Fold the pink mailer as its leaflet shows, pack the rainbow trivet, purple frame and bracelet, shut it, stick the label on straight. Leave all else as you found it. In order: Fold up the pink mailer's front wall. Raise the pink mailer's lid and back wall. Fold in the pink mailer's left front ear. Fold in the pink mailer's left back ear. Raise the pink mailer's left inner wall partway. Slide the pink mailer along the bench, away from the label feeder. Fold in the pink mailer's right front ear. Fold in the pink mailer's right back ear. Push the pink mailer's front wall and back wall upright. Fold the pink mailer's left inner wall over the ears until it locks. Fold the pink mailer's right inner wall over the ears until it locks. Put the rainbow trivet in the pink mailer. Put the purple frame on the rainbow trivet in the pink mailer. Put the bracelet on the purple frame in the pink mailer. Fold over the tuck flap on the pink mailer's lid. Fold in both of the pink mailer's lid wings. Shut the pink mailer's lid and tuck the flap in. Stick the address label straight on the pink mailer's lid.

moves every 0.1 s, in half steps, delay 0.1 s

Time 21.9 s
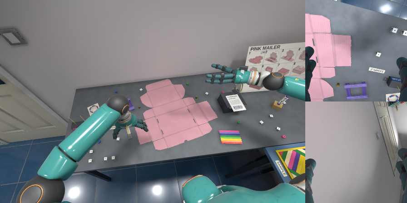C556 R561629377414513548450469419126t500425646i512574647m488574647e666610299 L466662319500600500404500472126t500575645i512426647m488426647e429602254

R508598524487534471500e491528518
R499590511486526466500e486526524
R486572497486516464500e478522531
R471548486489506463500e474518534
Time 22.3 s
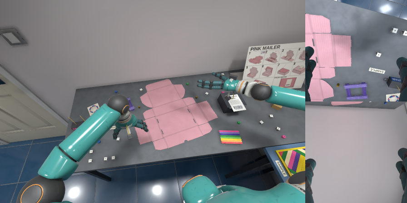C556 R562648382429532563430474434126t500425646i512574647m488574647e664615303 L466663319500600500404500472126t500575645i512426647m488426647e429603254

R461538474489496463500e468516538
R456536463487488462500e464510540
R458534450486480460500e463506539
R459532439485474459500e461502539
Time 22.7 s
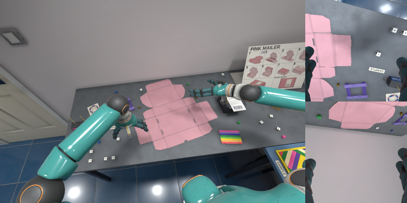C556 R553659374441558556427491433126t500425646i512574647m488574647e656619313 L466662319500600500404500472126t500575645i512426647m488426647e429603254

R463524430486468457500
R469520424487462458500 L500500500
R476520423487460458500e461490534
R485514423488458461500e458484531
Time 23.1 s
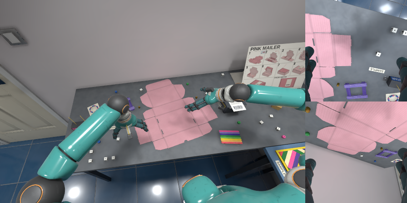C556 R546665358451580536446505416126t500425646i512574647m488574647e647618321 L466663319500600500404500472126t500575645i512426647m488426647e429603254

R491506424490456462500e462482528
R498500428489456463500e461482525
R507500432490458466500e462482522
R511494438491458469500e466480519
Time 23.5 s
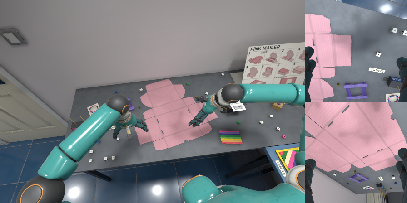C556 R545666341468593516479510403126t500425646i512574647m488574647e639614326 L466662319500600500404500472126t500575645i512426647m488426647e429602254

R513494446493462470500e467480517
R514490453494466472500e468480515
R516490459494468477500e474482512
R517494466493472479500e479486510
